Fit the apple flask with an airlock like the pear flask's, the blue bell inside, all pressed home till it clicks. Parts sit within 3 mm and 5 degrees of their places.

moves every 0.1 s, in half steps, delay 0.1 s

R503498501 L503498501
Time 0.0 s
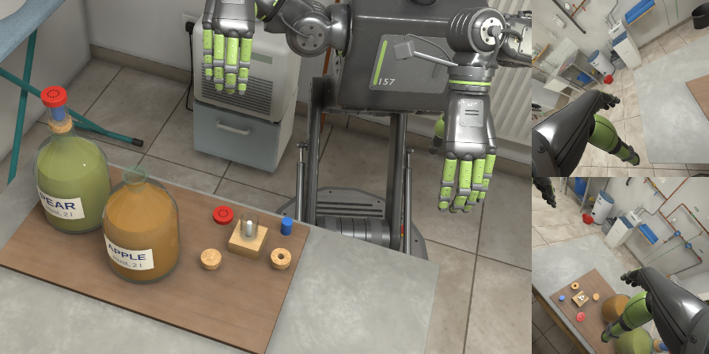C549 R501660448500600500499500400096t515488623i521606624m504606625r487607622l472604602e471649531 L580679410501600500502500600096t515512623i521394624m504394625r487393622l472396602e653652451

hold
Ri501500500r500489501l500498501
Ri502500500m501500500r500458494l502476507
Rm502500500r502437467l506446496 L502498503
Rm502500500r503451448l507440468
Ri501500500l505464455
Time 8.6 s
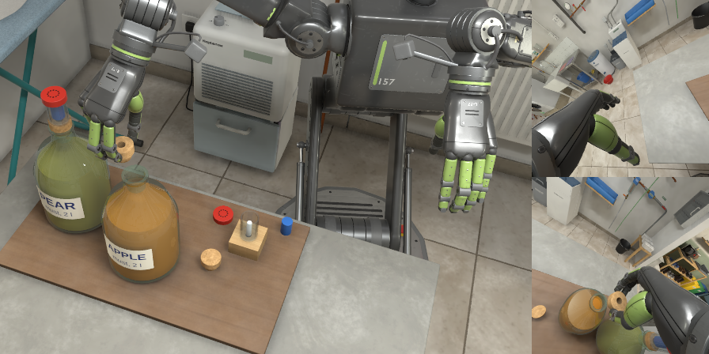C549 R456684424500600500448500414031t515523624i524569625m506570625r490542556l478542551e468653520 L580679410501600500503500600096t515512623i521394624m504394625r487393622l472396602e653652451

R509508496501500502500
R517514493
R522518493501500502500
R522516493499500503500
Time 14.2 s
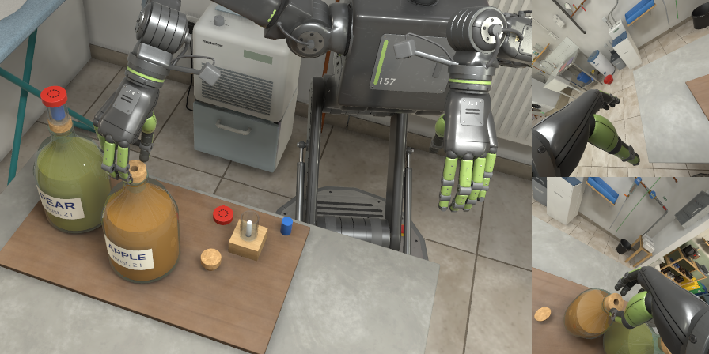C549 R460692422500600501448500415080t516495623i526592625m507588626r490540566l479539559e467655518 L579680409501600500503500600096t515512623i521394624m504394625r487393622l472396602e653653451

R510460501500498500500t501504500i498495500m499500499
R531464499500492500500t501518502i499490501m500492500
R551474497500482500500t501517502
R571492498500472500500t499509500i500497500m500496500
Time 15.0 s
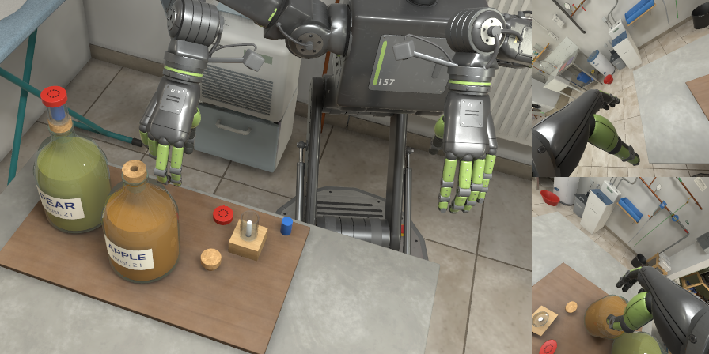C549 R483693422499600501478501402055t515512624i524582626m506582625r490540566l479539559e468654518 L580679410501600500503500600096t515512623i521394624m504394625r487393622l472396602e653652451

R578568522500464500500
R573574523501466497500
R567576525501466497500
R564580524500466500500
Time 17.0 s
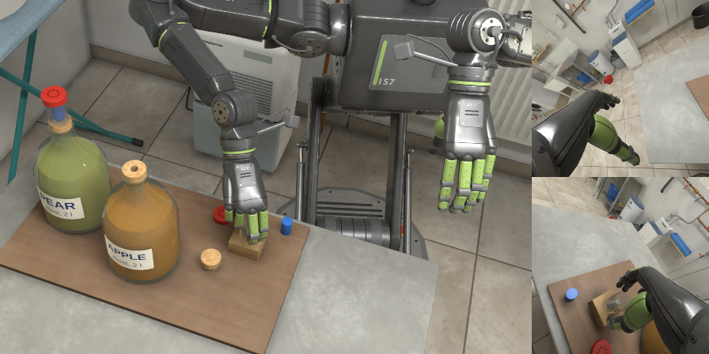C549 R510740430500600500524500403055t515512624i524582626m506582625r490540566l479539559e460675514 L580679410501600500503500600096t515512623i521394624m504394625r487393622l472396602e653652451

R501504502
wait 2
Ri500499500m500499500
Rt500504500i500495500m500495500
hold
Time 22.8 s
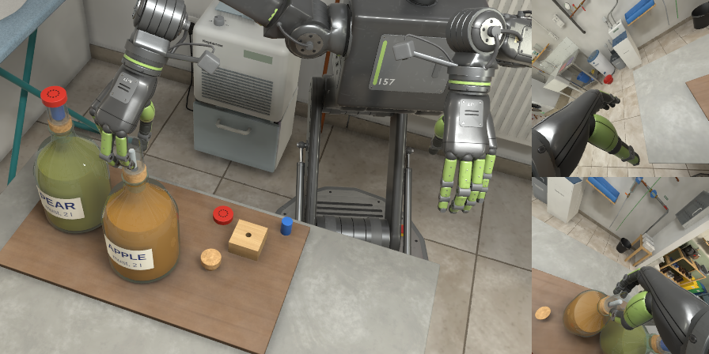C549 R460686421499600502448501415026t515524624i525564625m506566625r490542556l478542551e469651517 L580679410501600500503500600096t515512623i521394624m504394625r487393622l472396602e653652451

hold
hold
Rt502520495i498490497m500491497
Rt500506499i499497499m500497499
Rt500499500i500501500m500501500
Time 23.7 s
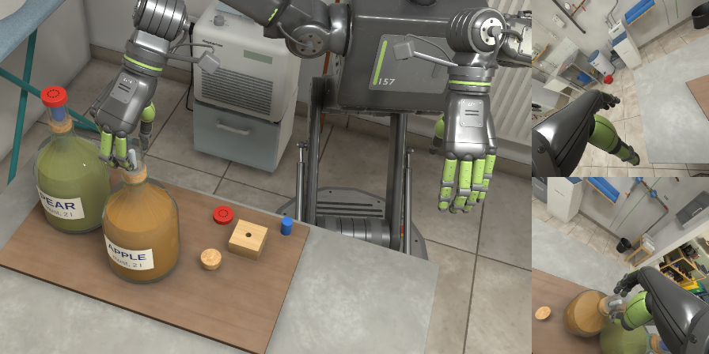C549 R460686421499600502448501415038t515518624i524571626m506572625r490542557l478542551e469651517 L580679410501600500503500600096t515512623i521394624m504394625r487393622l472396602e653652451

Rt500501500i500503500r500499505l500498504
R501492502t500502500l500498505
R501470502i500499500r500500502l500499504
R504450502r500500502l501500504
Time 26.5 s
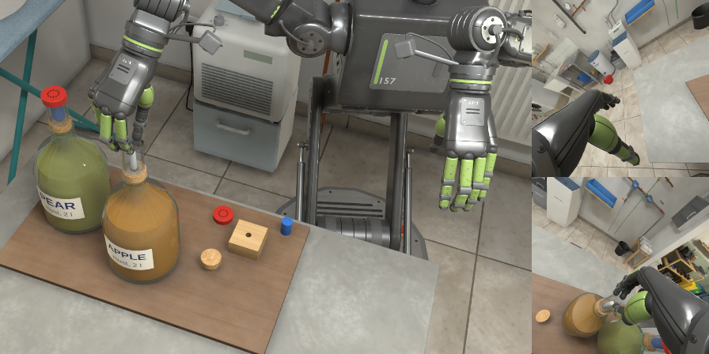C549 R460679422499600498448498415013t515535623i524563626m506563625r490540567l479539560e470649518 L580679410501600500503500600096t515512623i521394624m504394625r487393622l472396602e653652451

R497542499t500495502
Rt500494502i499499499
Rt500493502
Rt501492502
Rt501491502
R496540498t501490503m501499501
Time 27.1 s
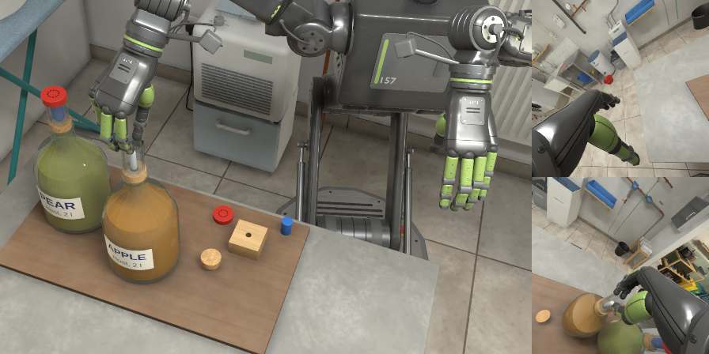C549 R460679422499600498448498414013t515535623i523563625m506563625r490540567l479539560e470649518 L580679410500600500503500600096t515512623i521394624m504394625r487393622l472396602e653652451

R498528497t501499501i500497499m500498500r500500499
R499516498t501508498i499494498m500495498r500500497l500500498
R499506498t501503499i500497499m500498499l500500497
R500494500r500500497
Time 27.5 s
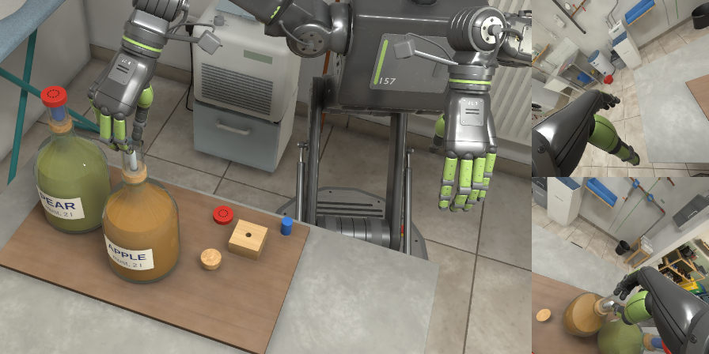C549 R460679422499600500448500415008t515538623i523562625m506559624r490540564l479539558e471648517 L580679410501600500502500600096t515512623i521394624m504394625r487393622l472396602e653652451

R504474502t500494502i500501501m500503502r500500502l500500502
R507458503r500500502l500500502
R505468504r500500502
Rl500500501
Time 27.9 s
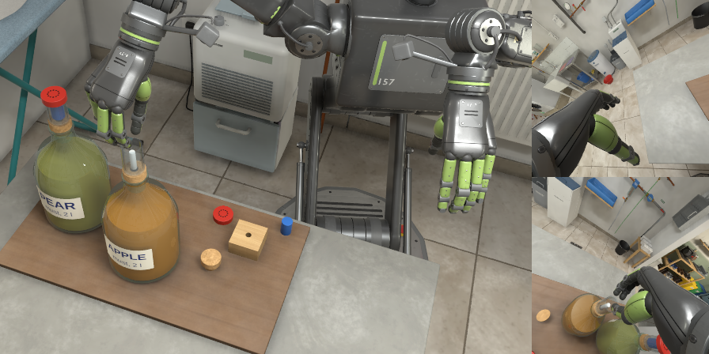C549 R460674422499600500448500415015t515532624i523563625m506562626r490540566l479539559e473646516 L580679410501600500503500600096t515512623i521394624m504394625r487393622l472396602e653652451

hold
R501498502
hold
Rt499494501i500507502m500496497
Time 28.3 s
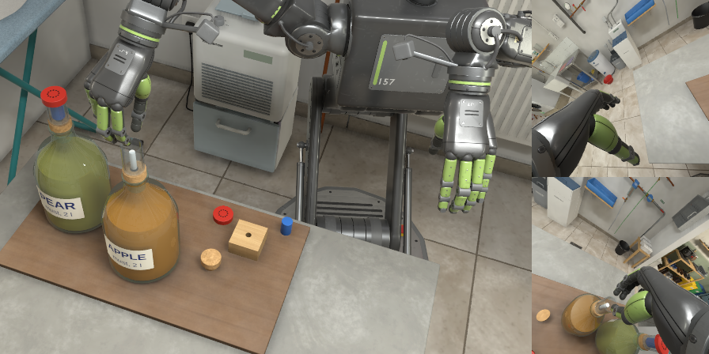C549 R460674422499600500448500415015t515532624i523563626m506562626r490540566l478539560e473646516 L580679410501600500503500600096t515512623i521394624m504394625r487393622l472396602e653652451

Rt499480503i498522503m499485483
Rt500469501i497532501m499480465
Rt501467498i494532496m500488459
Rt501475496i495521495m501498470
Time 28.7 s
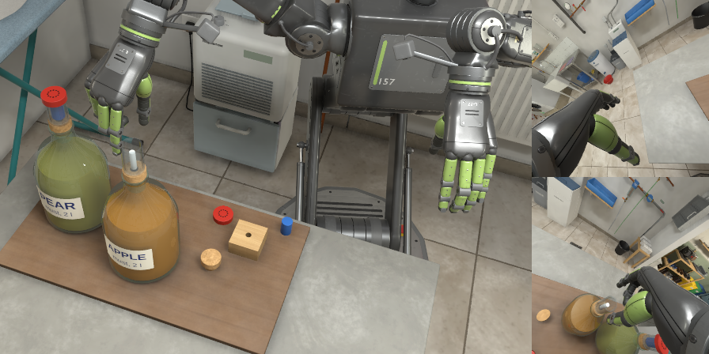C549 R460674422499600500448500415052t515502626i520596627m505542589r490540566l478539560e473646516 L580679410501600500503500600096t515512623i521394624m504394625r487393622l472396602e653652451

Ri495510497m501501485
hold
Rm500500498
R508496502500498500500t500506501i500489501
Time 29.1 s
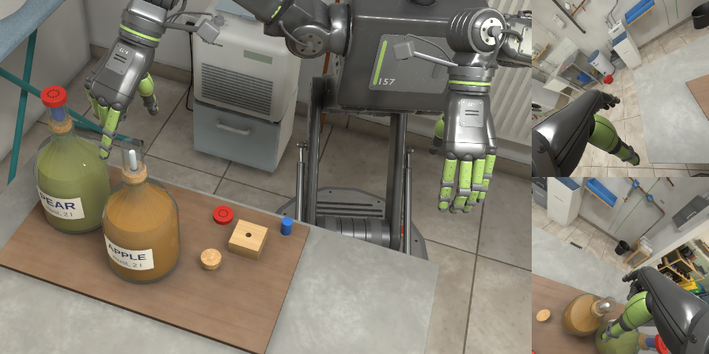C549 R460674422499600500448500415071t515488623i515606624m506543575r490540566l478539560e473646516 L580679410501600500503500600096t515512623i521394624m504394625r487393622l472396602e653652451

R526492502500488500500t500511501i500482502
R546484500500478500500t500515501i500484501
R565464497500470500500t500512500i500487500
R579454492500466500500t500512500i500488500
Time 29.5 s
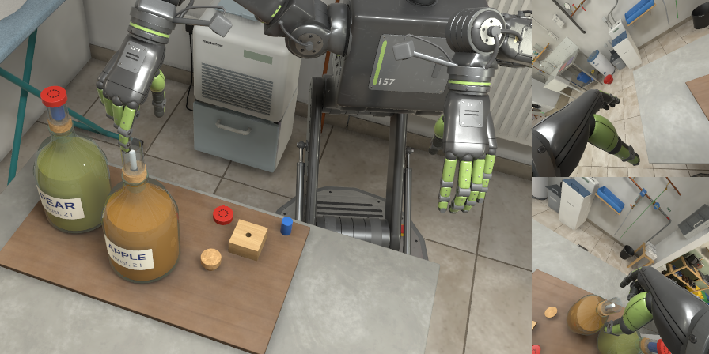C549 R470669421499600500464500407043t515505624i515583625m506543574r490540566l478539560e473645516 L580679410501600500503500600096t515512623i521394624m504394625r487393622l472396602e653652451

R585480498500464500500t500512500i500490500
R585518508500464500500t500512500i500495500
R577552518499468498500t500503500i500496500
R571572522499470498500t500510499i501486498m500500498r500501498l501500498
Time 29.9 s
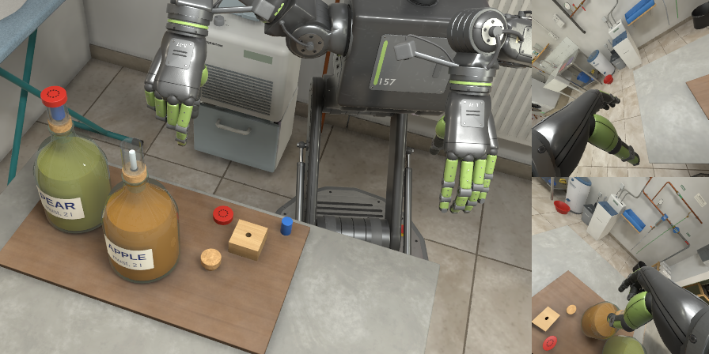C549 R488675423499600500488500401028t515516625i515574625m506543574r490540566l478539560e472646517 L580679410501600500503500600096t515512623i521394624m504394625r487393622l472396602e653652451

R564582524499472498500t500501500i500497500m501500500r500501500l501500500e465556512
R563586525500474500500t501513498i501490498m500500499r500500499l500500499e467558508
R560588525502476499500t500498500i499507501m500500501r500500501l500500501
R558588526502476499500
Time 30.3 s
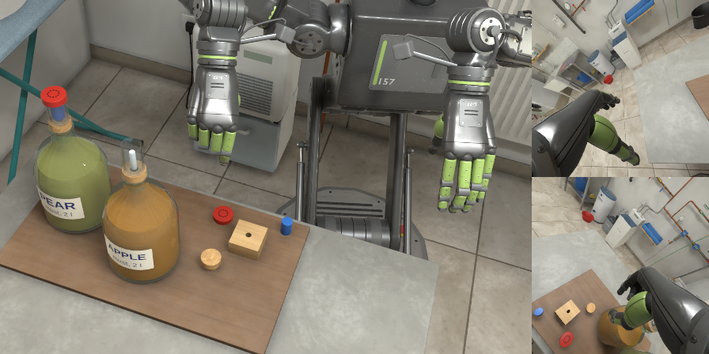C549 R501694428500600500508500400019t516522624i516570625m506543573r490540565l479539559e465658519 L580679410501600500503500600096t515512623i521394624m504394625r487393622l472396602e653652451

R558588526500474500500t499494501
R558590526500472500500
R558588526500472500500
R558586526500472500500
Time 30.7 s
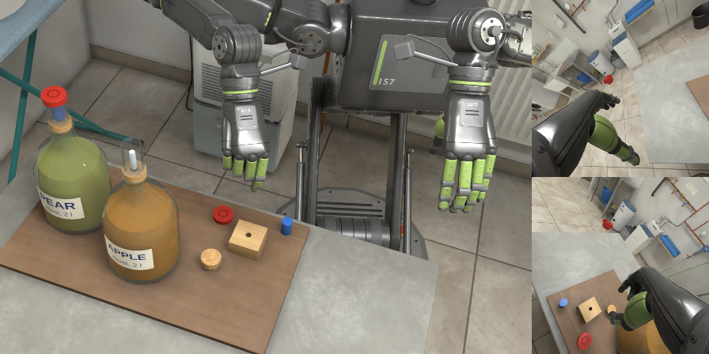C549 R511711433499600500526500403026t515518625i515575626m506543574r490540566l479539560e461668518 L580679410501600500503500600096t515512623i521394624m504394625r487393622l472396602e653652451

R560586525500470500500
R562588524502468499500
R559590520502468499500
R552590516500472500500
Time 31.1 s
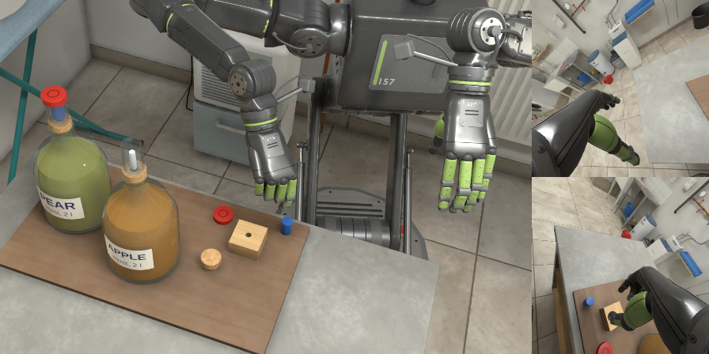C549 R524730438500600501547501412026t515518625i515575626m506543574r490540566l479539560e461670513 L580679410501600500503500600096t515512623i521394624m504394625r487393622l472396602e653652451

R534582508497480499500
R518566505499490498500
R507536503500496500500
R503510501
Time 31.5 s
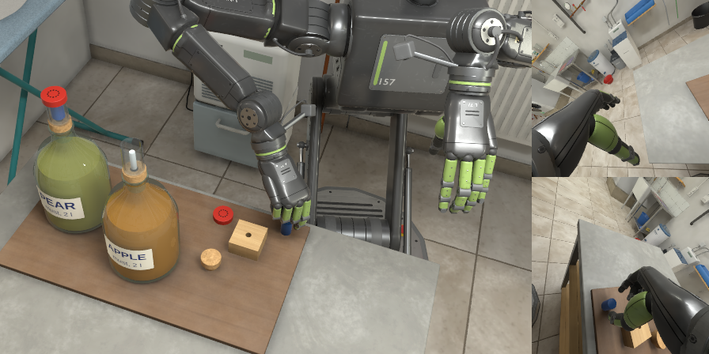C549 R529745439500600500556500417026t515518625i515575626m506543574r490540566l479539560e462670507 L580679409501600500503500600096t515512623i521394624m504394625r487393622l472396602e653652451

hold
hold
R501508502
R501518502
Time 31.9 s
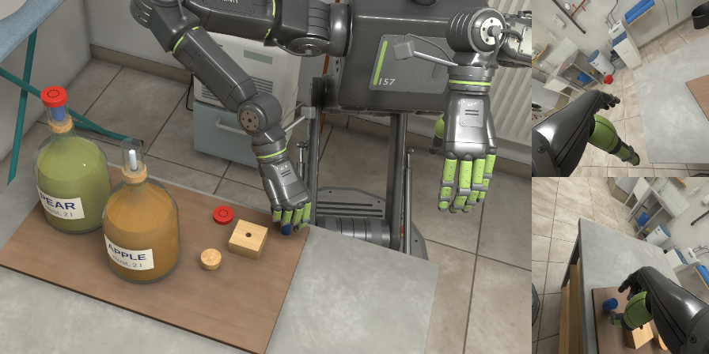C549 R529746439500600500556500417026t515518625i515575626m506543574r490540566l479539560e462670506 L580679410501600500503500600096t515512623i521394624m504394625r487393622l472396602e653652451

R503522501
R503516501
R501508502
hold
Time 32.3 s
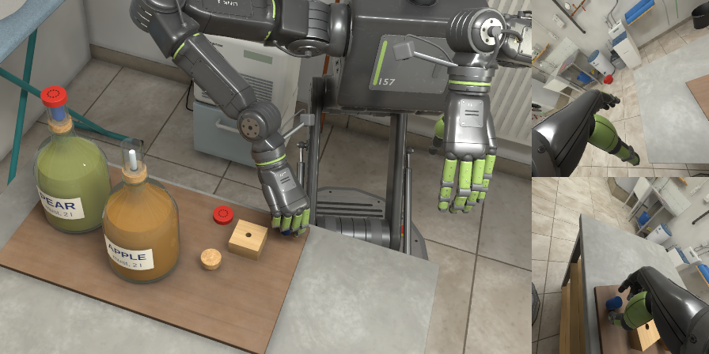C549 R529749439500600500556500417026t515518625i515575626m506543574r490540566l479539560e462671505 L580679410501600500503500600096t515512623i521394624m504394625r487393622l472396602e653652451

hold
hold
R504498502t500506500i500494500
hold
Rt500506500i500494500
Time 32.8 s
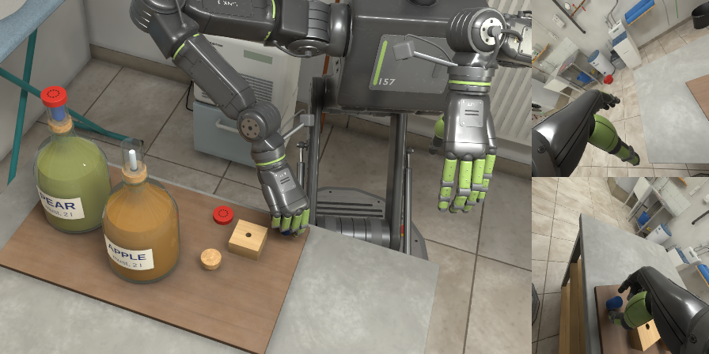C549 R529749439500600500556500417018t515523625i515570626m506543574r490540566l479539560e462671505 L580679410501600500503500600096t515512623i521394624m504394625r487393622l472396602e653652451

Rt500505500i500494500
Rt500505500i500494500
Rt500505500i500493500
Rt500505500i501493500
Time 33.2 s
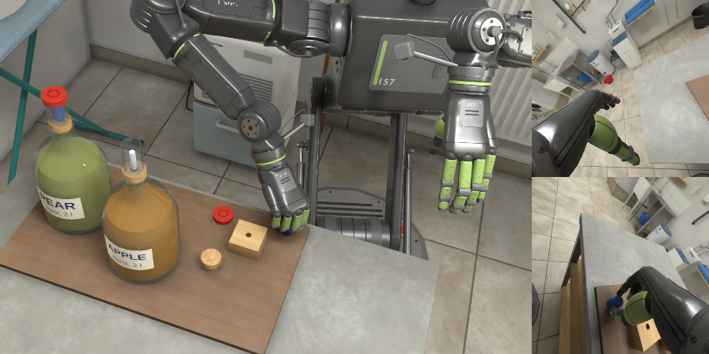C549 R529749439500600500556500417010t515528625i515563626m506543574r490540566l479539560e462671505 L580679410501600500503500600096t515512623i521394624m504394625r487393622l472396602e653652451

Rt500502500
Rt500504498i501494498m500500499r500500499l500500499
R501498502t500505498m500500497r500500497l500500498
R500484500i500496498l501500497
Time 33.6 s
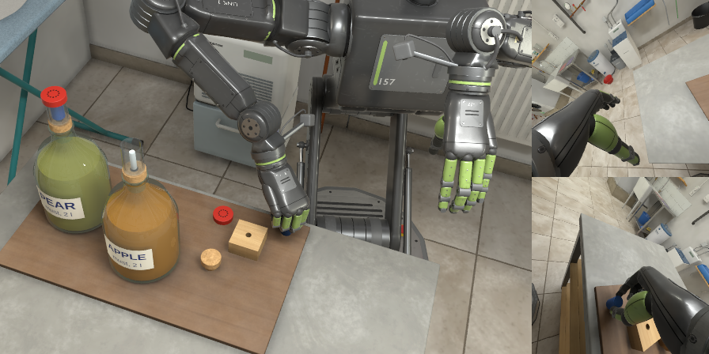C549 R529749439500600500556500417009t515528624i516561626m506543572r490540564l479539558e462671505 L580679410501600500503500600096t515512623i521394624m504394625r487393622l472396602e653652451

R497462499499502498500t500505499m500500497r500500497
R487436499498510501500m500500497r500501498l500501498
R472416497500518500500e491514547
R458406495500526500500e489526548
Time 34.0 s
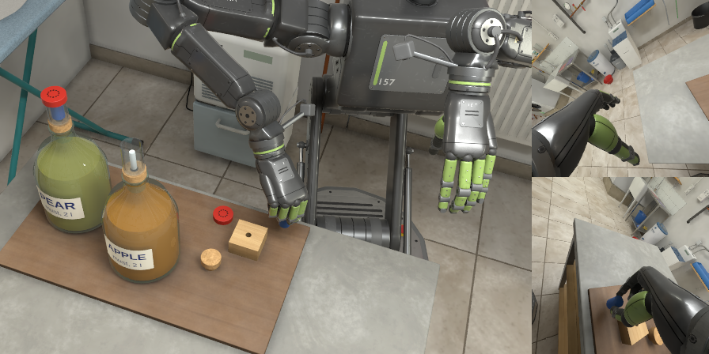C549 R525737438500600499550499413009t515528624i515562625m506544569r490541561l479540556e461671512 L580679410501600500503500600096t515512623i521394624m504394625r487393622l472396602e653652451

R447408492500530500500
R441410491500532500500
R440410493500532500500
R439410495501534502500
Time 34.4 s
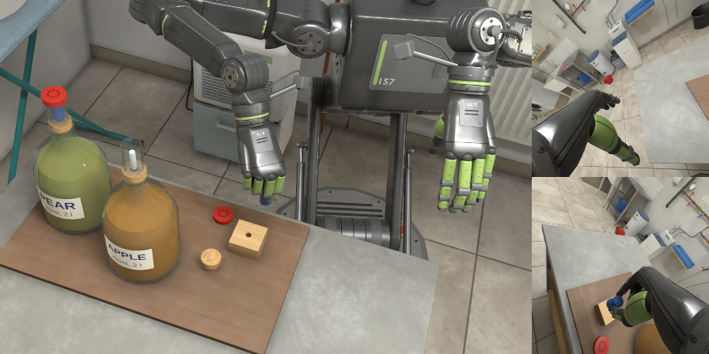C549 R512716436501600499526499403009t515528624i515562625m506544569r490541561l479540556e459677519 L580679410501600500503500600096t515512623i521394624m504394625r487393622l472396602e653652451

R437412496501532502500
R436412498501532502500
R437412499500530500500
R437412499500530500500
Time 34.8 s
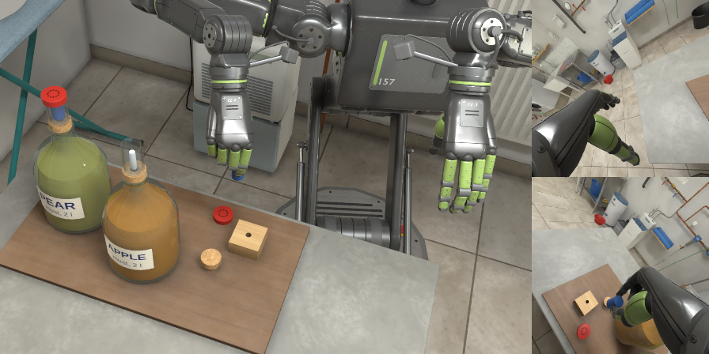C549 R497698435501600499503499400009t515528624i515562625m506544569r490541561l479540556e460671523 L580679410501600500503500600096t515512623i521394624m504394625r487393622l472396602e653652451

R437414499500530500500
R434414499501530502500
R433418497501530502500
R428424493498532501500
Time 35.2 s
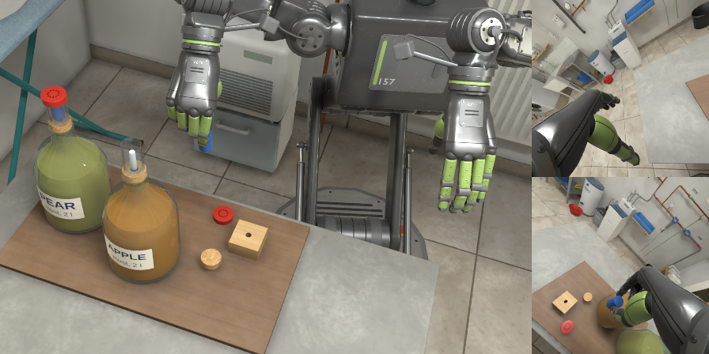C549 R482680434501600500480500402009t515528624i515562625m506544569r490541561l479540556e464660525 L580679410501600500503500600096t515512623i521394624m504394625r487393622l472396602e653652451

R425430488498532501500
R417440481500534500500
R411456475501536502500
R416474472499532503500
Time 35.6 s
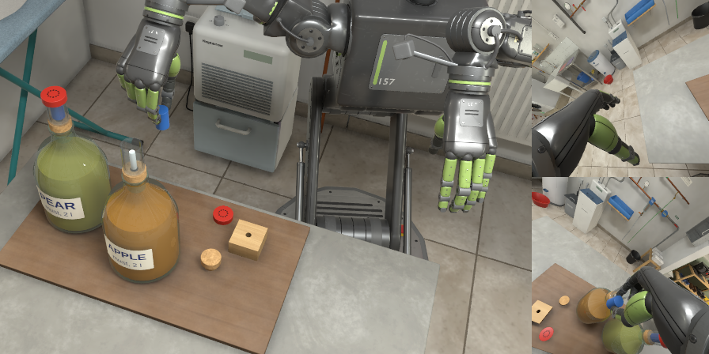C549 R466670430501600500459501409009t515528624i515562625m506544569r490541561l479540556e470650522 L580679410501600500503500600096t515512623i521394624m504394625r487393622l472396602e653652451

R428494472498524501500
R451504480498514501500
R478504493
hold
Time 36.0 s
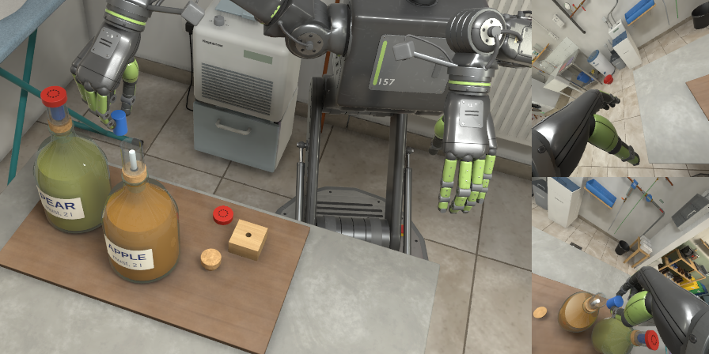C549 R454670425501600500448500415009t515528624i515562625m506544569r490541561l479540556e471647518 L580679409501600500503500600096t515512623i521394624m504394625r487393622l472396602e653652451

R504496502
R504496502
R509498499
R516502494
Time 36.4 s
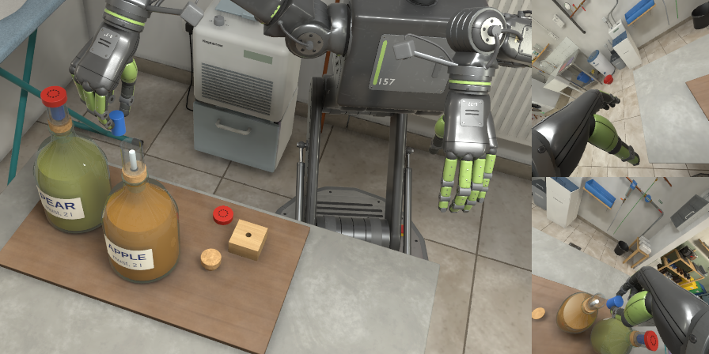C549 R455670424500600500448500414009t515528624i515562625m506544569r490541561l479540556e471647517 L580679410501600500503500600096t515512623i521394624m504394625r487393622l472396602e653652451

R522504490
R524506489501500502500
R520510491
R513516494
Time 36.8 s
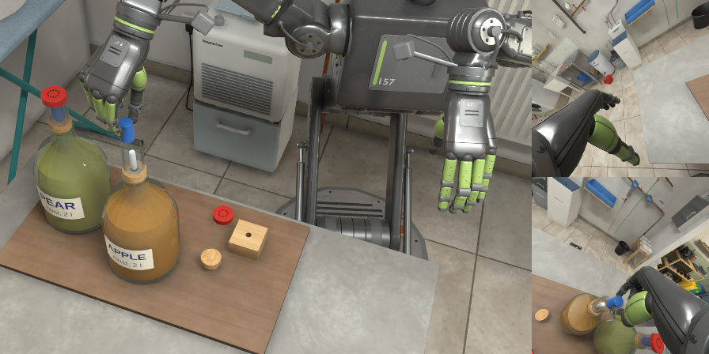C549 R459672422499600500448500414009t515528624i515562625m506544569r490541561l479540556e472646516 L580679410501600500503500600096t515512623i521394624m504394625r487393622l472396602e653652451

R506520498
R504520502
R502512503
hold
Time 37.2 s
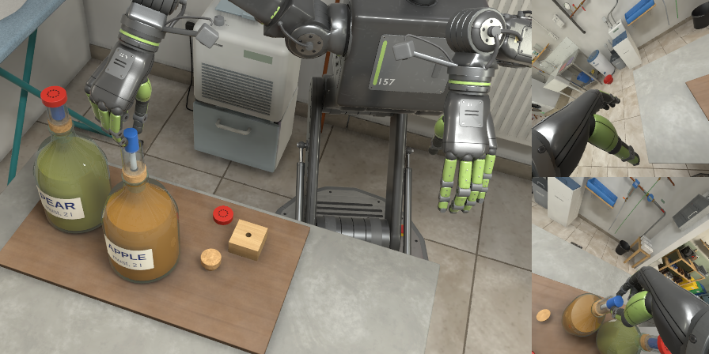C549 R459676422500600500448500414009t515528624i515562625m506544569r490541561l479540556e471648517 L580679410501600500503500600096t515512623i521394624m504394625r487393622l472396602e653652451

hold
hold
hold
R501506502
R504512502
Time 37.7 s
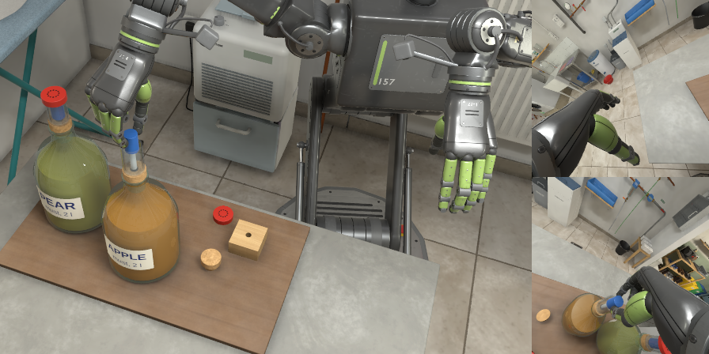C549 R459677422500600500448500414009t515528624i515562625m506544569r490541561l479540556e471648517 L580679410501600500503500600096t515512623i521394624m504394625r487393622l472396602e653652451

R504508502
hold
hold
Rt501504499i500497499r500500499l500500499
Rt500501500i500499500r500500499l500500499
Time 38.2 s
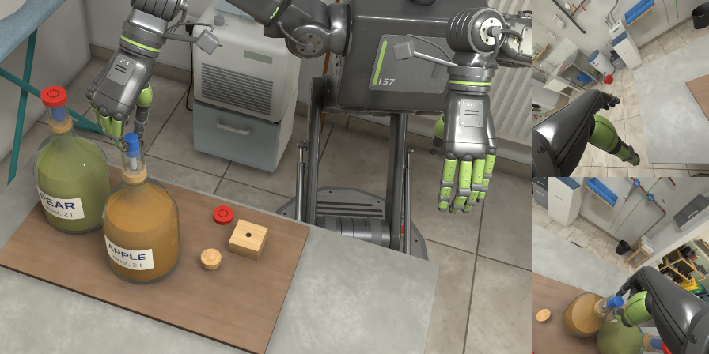C549 R460678422500600500448500414009t515528624i515562625m506544569r490541561l478540555e471649517 L580679410501600500503500600096t515512623i521394624m504394625r487393622l472396602e653652451

Rt500499500i500501500r500500501l500500501
Rt500497500i500503500r500500501l500500501
Rt500495500i500505500
hold
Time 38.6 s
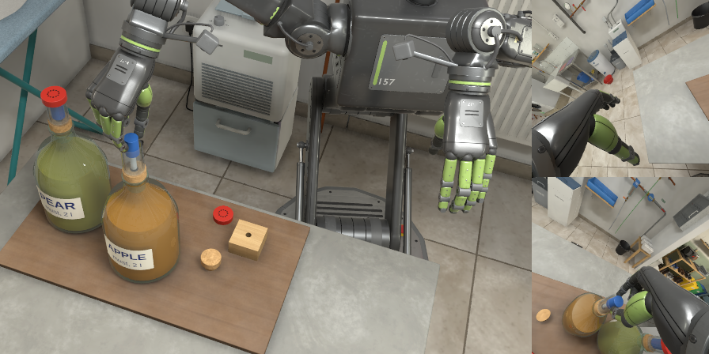C549 R460678422500600500448500414012t515526624i515564626m506544569r490541562l478540556e471649517 L580679410501600500503500600096t515512623i521394624m504394625r487393622l472396602e653652451

Rt500499500i500504500m500500502r500500502l500500501
Rl500500502
Rm500500502r500499503
Rm500500502r500500502
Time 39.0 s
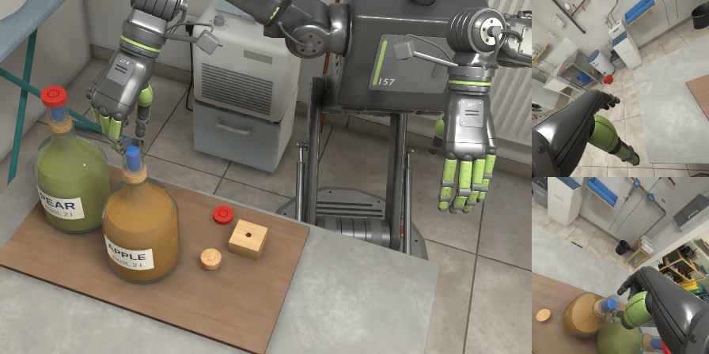C549 R460678422500600500448500414017t515524624i515569626m507543571r490541564l478540558e471649517 L580679410501600500503500600096t515512623i521394624m504394625r487393622l472396602e653652451

R502494503m500500502r500500502l501500501
R502482503m500500502r500500501l501499502
R501468504m500500502l500500501
R492462510l500499501
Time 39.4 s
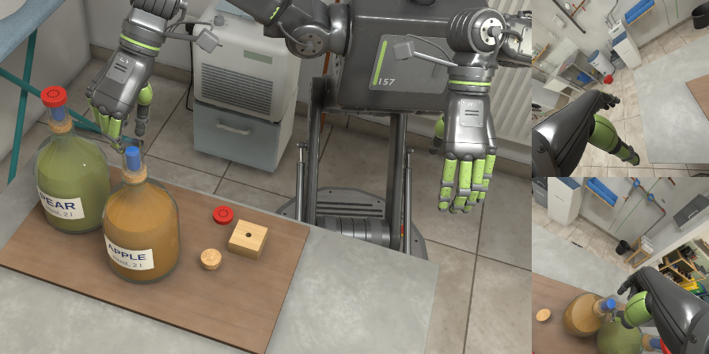C549 R459675422500600500448500415017t515524624i515569626m507543573r491541566l479539559e471647517 L580679410501600500503500600096t515512623i521394624m504394625r487393622l472396602e653652451

R483464514
R486478512
hold
hold
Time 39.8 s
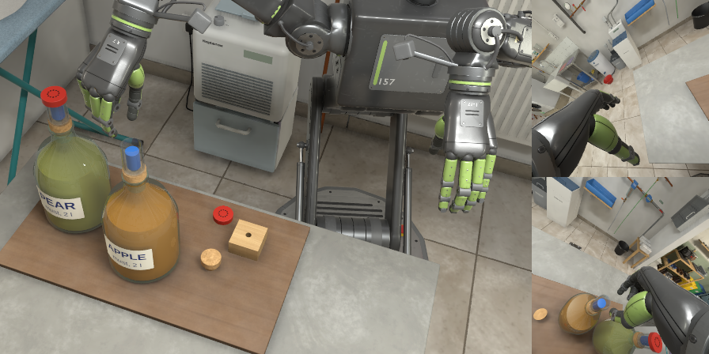C549 R457671424500600500448500414017t515524624i515569626m507543574r491541566l479539560e472647517 L580679410501600500503500600096t515512623i521394624m504394625r487393622l472396602e653652451

hold
hold
Rt500496501i500506501m499500505
Rt499485502i502517502m499504522
Rt500473501i505527501m498527543
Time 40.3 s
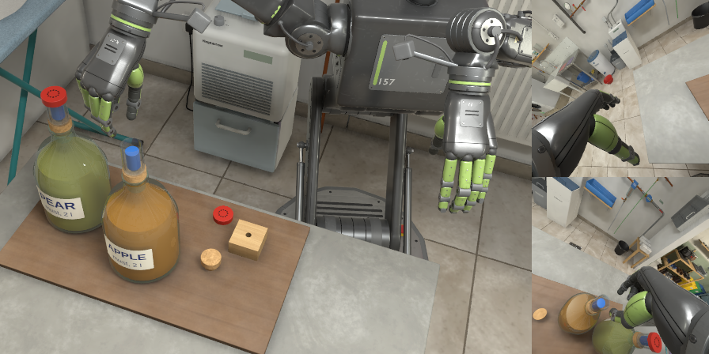C549 R457671423500600500448500414021t515522625i516573626m506543578r491541566l479539560e472647517 L580679410501600500503500600096t515512623i521394624m504394625r487393622l472396602e653652451

Rt500470498i505528497m499552543
Rt500479496i506518496m500555525
Rm502533506
Rt500496499m502516500
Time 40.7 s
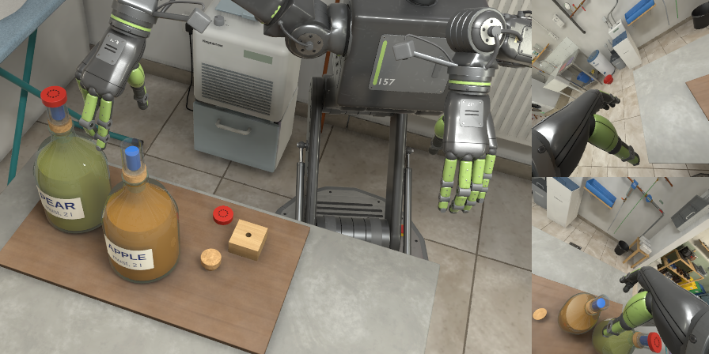C549 R457671423500600500448500414096t515489623i523601626m505600626r491541566l479539560e472647517 L580679410501600500503500600096t515512623i521394624m504394625r487393622l472396602e653652451

hold
hold
hold
R522494514500510500500t500505502i501497500m500494500e500500507
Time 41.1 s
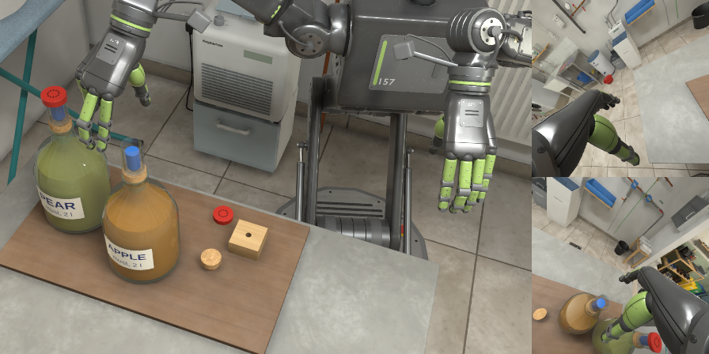C549 R457671423500600500448500414096t515488623i523601626m506606626r491541566l479539560e472647517 L580679410501600500503500600096t515512623i521394624m504394625r487393622l472396602e653652451

R542486527500520500500t500512502i501491500m500488500
R562470538500526500500t500512501m500489500
R572466543500530500500t500511500i500496498m500489500
R573498540500532500500i500493499m500489500
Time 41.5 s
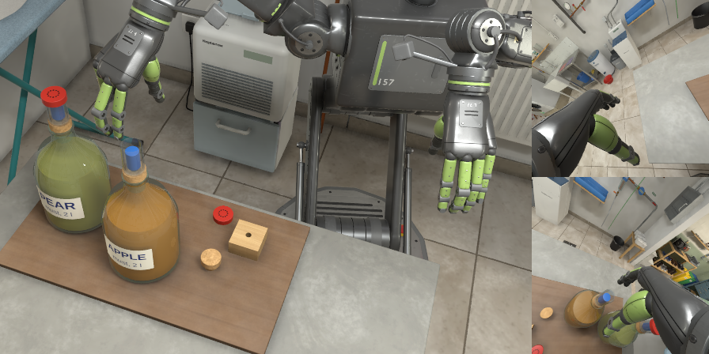C549 R468666430500600500434500425076t515501626i524592626m506593626r491541566l479539560e476641522 L580679410501600500503500600096t515512623i521394624m504394625r487393622l472396602e653652451

R566540533500532500500i500491499m500490499
R552576523500530500500t500503499i500496500m500495500
R541596518502526499500t500499500m500499500
R535604513501522497500t500505500i500497500m500497500r500500499l500501499
